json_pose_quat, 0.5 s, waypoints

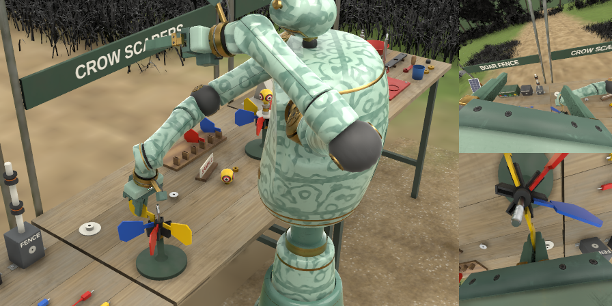R 486 32 159, 20 -16 -97, 60 80 -1, 3. L 348 257 736, 84 -45 -32, -55 -73 -42, 110. Base. Camera 197 1505 1221, 2 -86 -51, -100 -2 0
{"right": {"position": [0.486, 0.032, 0.159], "rotation": [0.121, 0.313, 0.941, -0.044], "gripper": 0.003}, "left": {"position": [0.348, 0.257, 0.736], "rotation": [0.010, 0.723, -0.370, 0.584], "gripper": 0.110}, "base": [0.000, 0.000, 0.000]}

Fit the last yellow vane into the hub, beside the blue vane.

{"right": {"position": [0.486, 0.034, 0.143], "rotation": [0.109, 0.293, 0.949, -0.039], "gripper": 0.013}}
